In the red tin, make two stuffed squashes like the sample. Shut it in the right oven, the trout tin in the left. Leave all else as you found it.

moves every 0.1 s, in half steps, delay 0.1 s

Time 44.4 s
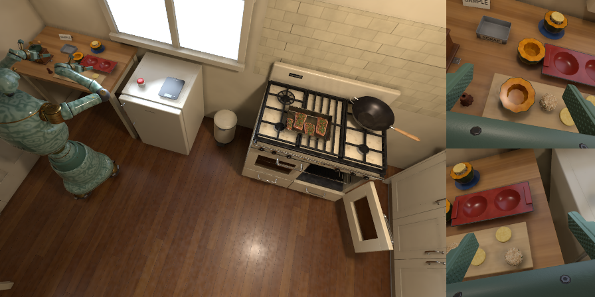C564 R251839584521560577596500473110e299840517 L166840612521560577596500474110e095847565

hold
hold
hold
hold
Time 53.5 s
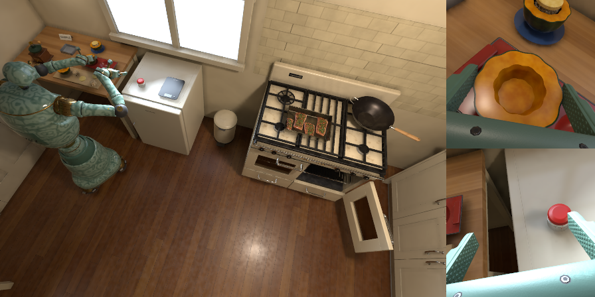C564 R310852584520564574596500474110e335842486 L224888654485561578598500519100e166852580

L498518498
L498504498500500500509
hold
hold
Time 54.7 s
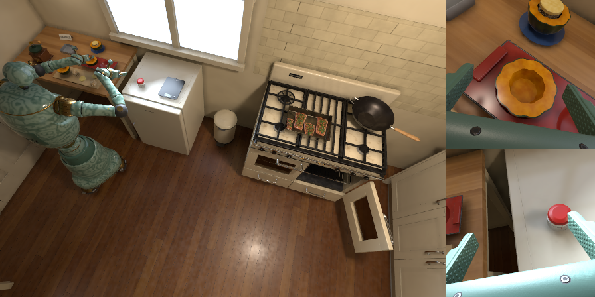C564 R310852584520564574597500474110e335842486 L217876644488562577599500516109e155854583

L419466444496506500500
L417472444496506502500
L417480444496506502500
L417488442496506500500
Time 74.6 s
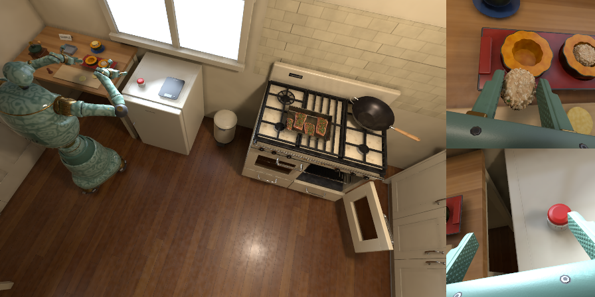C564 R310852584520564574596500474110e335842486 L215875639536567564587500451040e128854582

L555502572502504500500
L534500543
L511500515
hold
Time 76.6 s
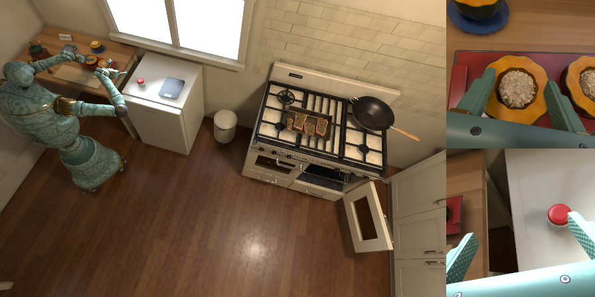C564 R310852584520564574596500474110e335842486 L224882650538567564586500449064e138855583

L476446435500502500505
L474468419500506500500
L471486407500506500504
L471496401498506500500
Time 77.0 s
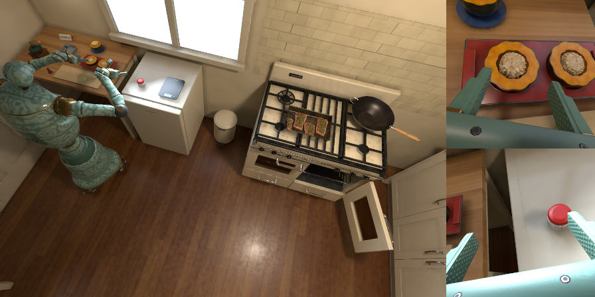C564 R310852584520564574597500474110e335842486 L218874633540566564585500447073e127855582

L471504399498506500500
L471510401500506502500
L471514399500506502500
L471516401498506500500
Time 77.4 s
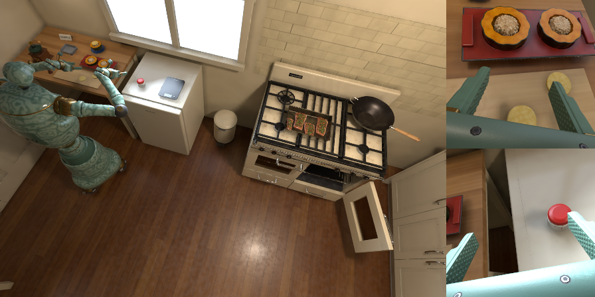C564 R310852584520564574597500474110e335842486 L212875612542566562582501443073e118857578

L473518407498506500500
L483512442
hold
L500502496
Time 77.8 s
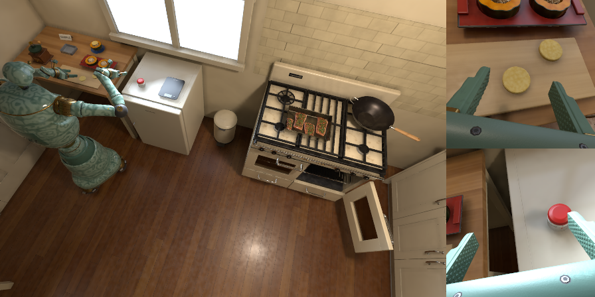C564 R310852584520564574596500474110e335842486 L208878599544566561581500441073e114860575

hold
L502504500
L511534513
L522566526
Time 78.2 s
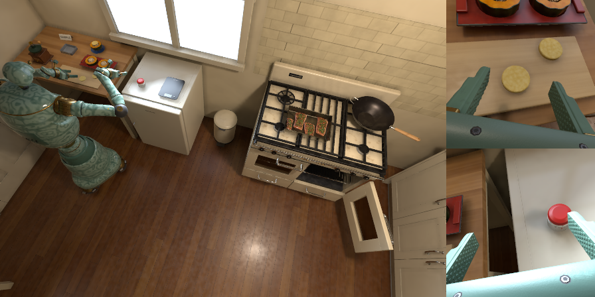C564 R310852584520564574596500474110e335842486 L209881600544567560581500441073e115861575

L523572530
L522566526500502500497e513532487
L516554520500502500496e511526489
L511540515
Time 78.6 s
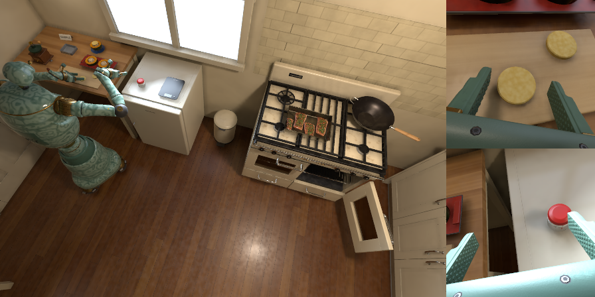C564 R310852584520564574596500474110e335842486 L214895606544567560580500441069e118868572

L505522507
hold
L500500500
L500498500500500500497
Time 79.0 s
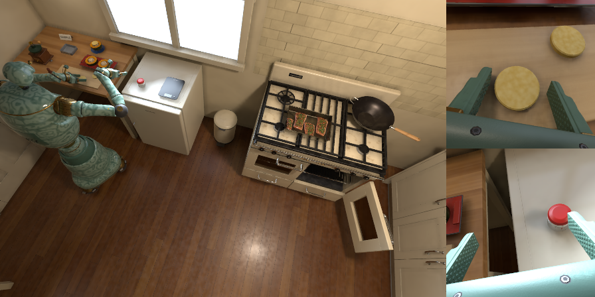C564 R310852584520564574596500474110e335842486 L214898607544567560580500440069e118869572

hold
L500498500500500500497
hold
L498500500500500500497
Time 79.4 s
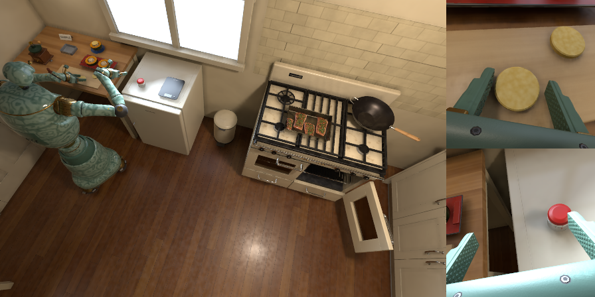C564 R310852584520564574596500474110e335842486 L215898607544567560580500440063e118868572

L498500498
L500500498500500500497
hold
L500498500500500500497
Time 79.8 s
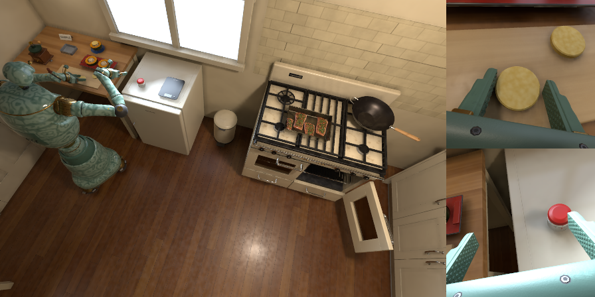C564 R310852584520564574596500474110e335842486 L215898607544567560580500440057e118869572

hold
L498498500500500500497
hold
hold
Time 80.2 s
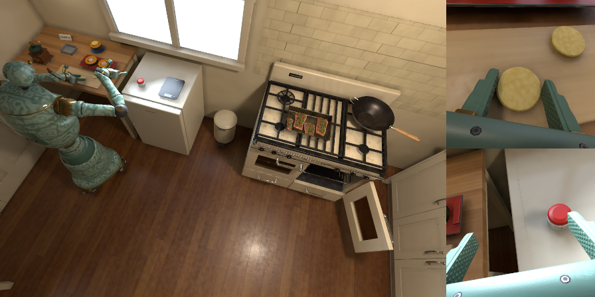C564 R310852584520564574596500474110e335842486 L214898607544567560580500440053e118868572

hold
L500460500
L502420500
L503404506
L504410518500498500500
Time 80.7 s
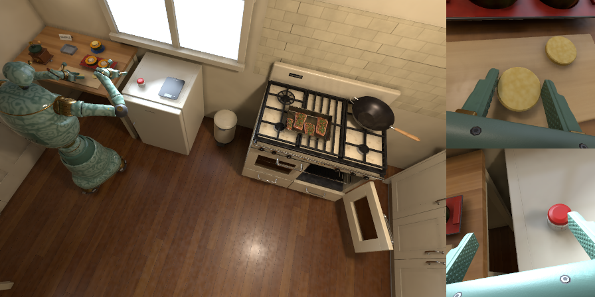C564 R310852584520564574596500474110e335842486 L215887607544567560580500440053e119863576

L508438547500496500500
L515466574500494500500
L518486588500494500500
L518498590500494500500
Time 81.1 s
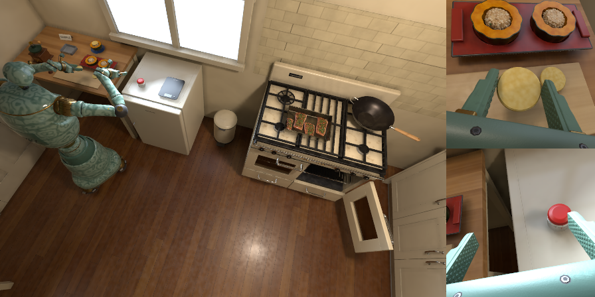C564 R310852584520564574596500474110e335842486 L217876619542567561582500443053e125856581

L517502592502492500500
L517502592502492500500
L517502592502494500500
L516500586502494498500
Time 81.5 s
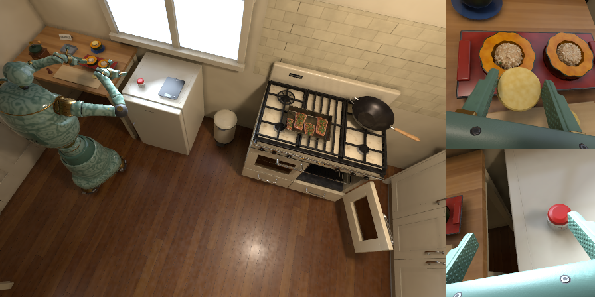C564 R310852584520564574596500474110e335842486 L221876640539567563585500447053e134853584

L509500553
hold
hold
hold
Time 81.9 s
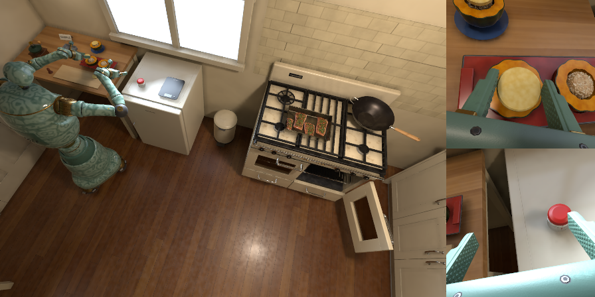C564 R310852584520564574596500474110e335842486 L223876649538567564586500449053e137852584

L507526515
L514548525
L510546517
L504532504
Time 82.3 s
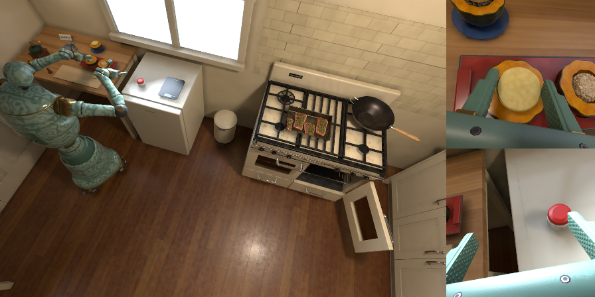C564 R310852584520564574596500474110e335842486 L225883652538567564586500449053e140855584

L500516498
L500504498500500500517
hold
hold
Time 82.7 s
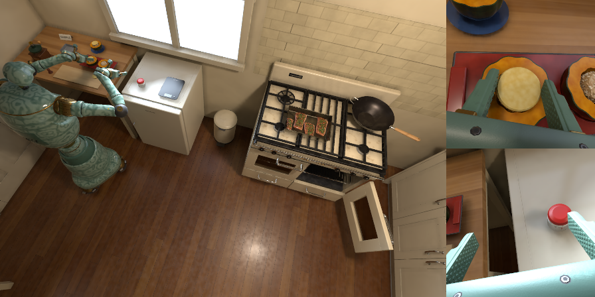C564 R310852584520564574596500474110e335842486 L225886653538567564586500449070e141856583

hold
L498494498
L493468487
L489440473
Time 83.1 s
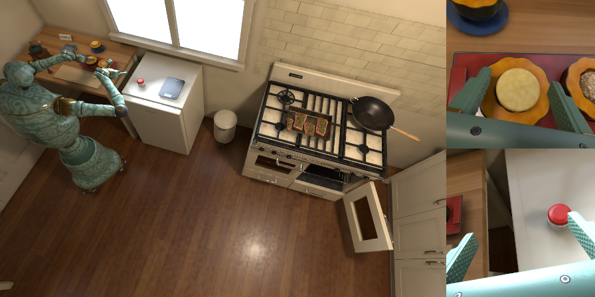C564 R310852584520564574596500474110e335842486 L225883652538567564586500449070e139855584

L495436451500504500500
L507448428500508500504
L517470409502512498500
L524488398502516498500
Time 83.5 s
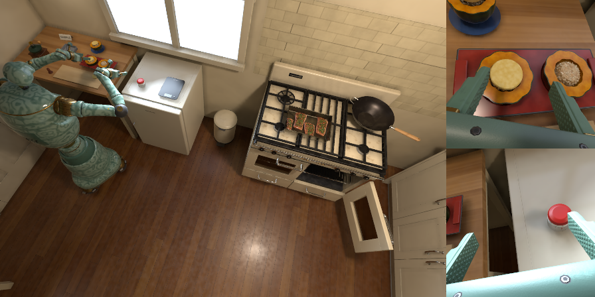C564 R310852584520564574596500474110e335842486 L225872637542566563583500445074e134853584

L526506396502516498500e493526487
L526518394502516498500e499532486
L526526394502518500500e501534486
L525528404502516500500
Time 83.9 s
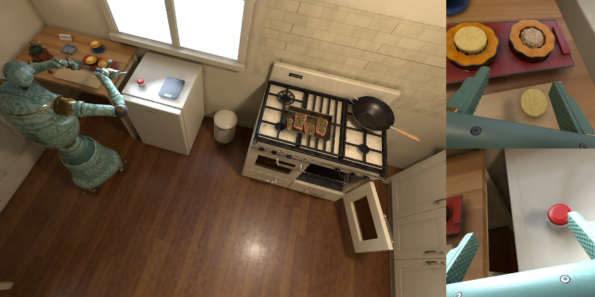C564 R310852584520564574596500474110e335842486 L231875615550564559576500435074e133859581

L516518439500510498500
hold
L500502498
hold
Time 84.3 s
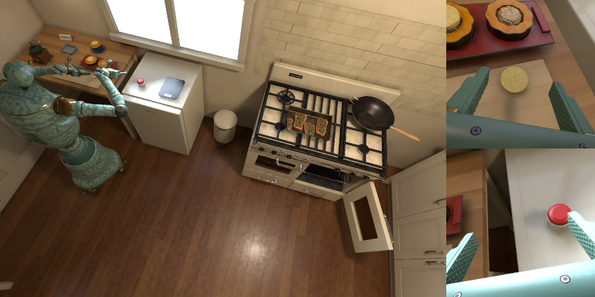C564 R310852584520564574596500474110e335842486 L233878607553563556573500432074e134862580

L502504502
L513532513
L524564526500500502497
L525574529
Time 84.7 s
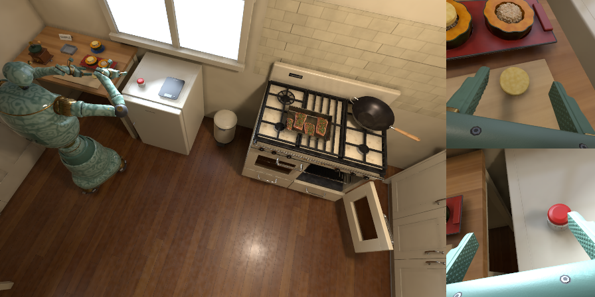C564 R310852584520564574596500474110e335842486 L236885610552564556573500432071e136864579

L524566524500500500497
L516552518
L513540513
L507522507
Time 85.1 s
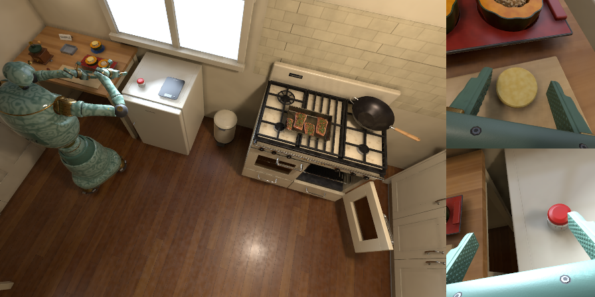C564 R310852584520564574596500474110e335842486 L240897615552564556573500432068e139868577

hold
hold
L498498500500500500497
L498500500500500500496
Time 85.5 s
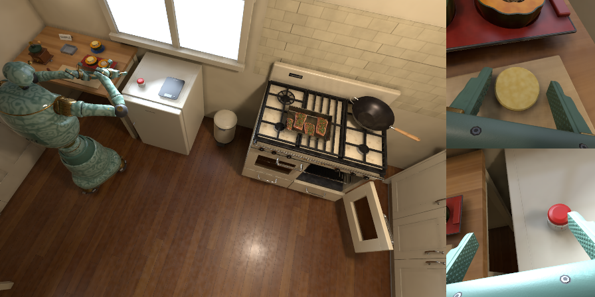C564 R310852584520564574596500474110e335842486 L240898615552564556573500432065e139868577

hold
L500498500500500500497
L500498500
L500498500500500500497
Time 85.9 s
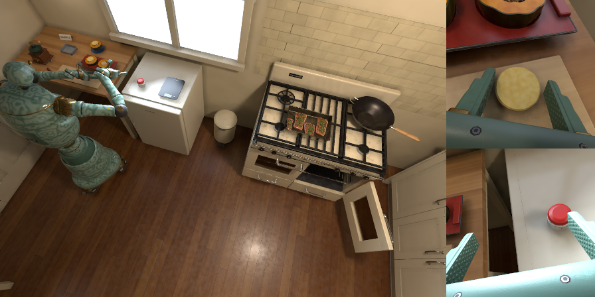C564 R310852584520564574596500474110e335842486 L240898615552564556573500432061e139868577

hold
L500500498500500500497
hold
L500498500500500500497
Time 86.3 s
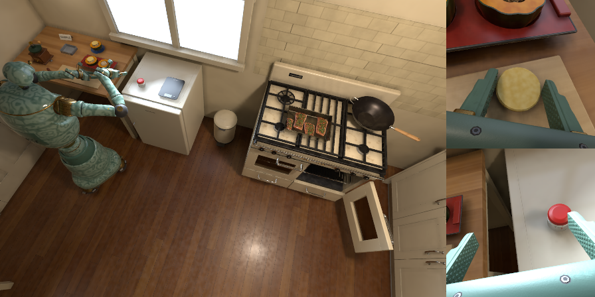C564 R310852584520564574596500474110e335842486 L240898615552564556573500432055e139868577

L500498500
hold
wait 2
L498452500
L500408502
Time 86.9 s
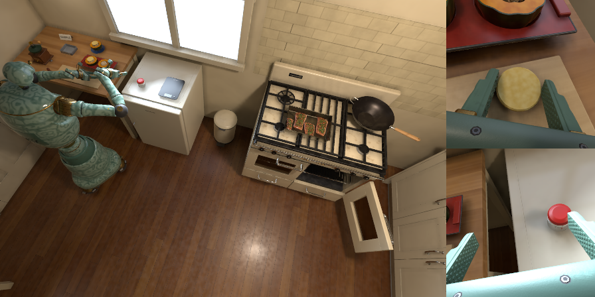C564 R310852584520564574596500474110e335842486 L240897615552564556573500432053e139866578

L509396515
L517410534500498498500
L528444563500496500500
L538480586500494500500
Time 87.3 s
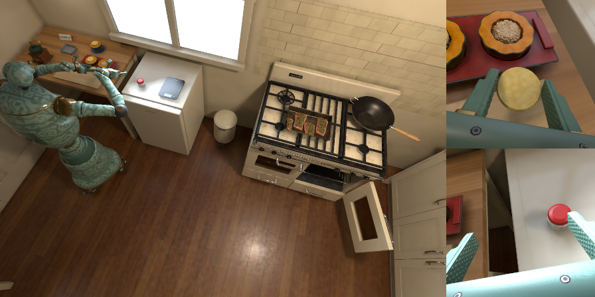C564 R310852584520564574596500474110e335842486 L243877621552564557574500432053e145856583

L545498597502494500500
L541502592502496500500
L525500555
L506498519500498498500
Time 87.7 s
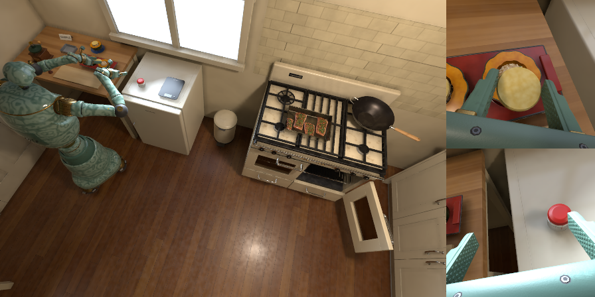C564 R310852584520564574596500474110e335842486 L252876640550564558576500435053e157851584

hold
hold
L511526513502500500500
L518548524
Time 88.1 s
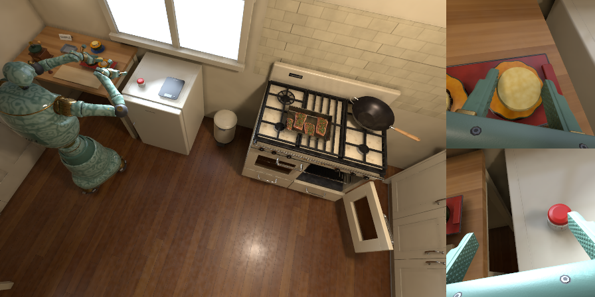C564 R310852584520564574596500474110e335842486 L252876641550564559576500436053e159851583

L514546517
L504532504
L500516498
L498504498500500500517
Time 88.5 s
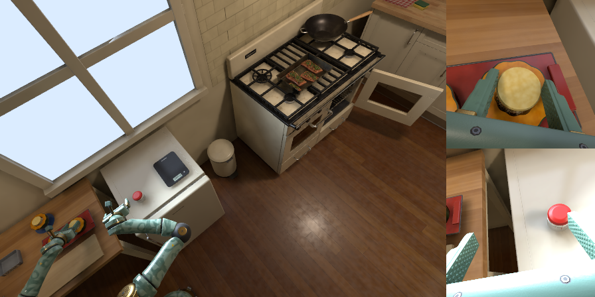C559 R321786341452564560578500563110e416777304 L240820331481564575597500525053e237788219

hold
hold
hold
R494502497500500500487 L499494498
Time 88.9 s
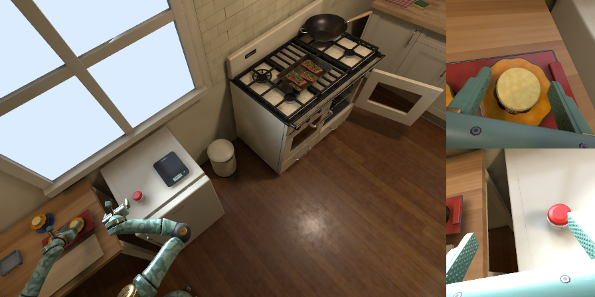C559 R321786341452564560578500563110e416777304 L240820331481564575597500525070e237788218

R462514494 L503470489
R427528489500502500478 L502444476500500500497
R409534486 L487440461500494500500
R406536485500502500487 L470448448500488500497
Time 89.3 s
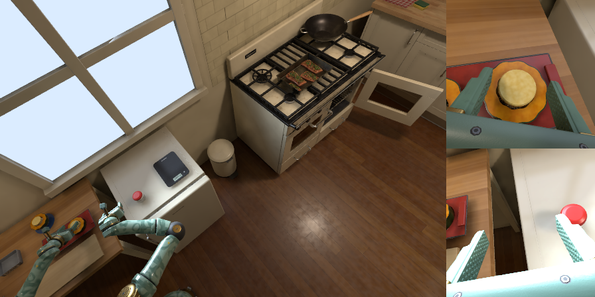C559 R308791339452564560578500562083e401785308 L239811326480564574597500526067e232785215

R409534486 L452466438499482498500
R409534486500502500487 L437484432499478498497e462510450
R407536487 L429496430500476500500
R407536487503500501486 L426502428498476501497
